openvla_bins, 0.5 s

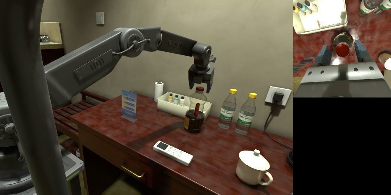R 251 -49 743, 19 71 68, 83 26 -50, 68. Camera 467, 5 -92 -39

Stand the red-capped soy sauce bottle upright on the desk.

129 132 132 128 128 128 6
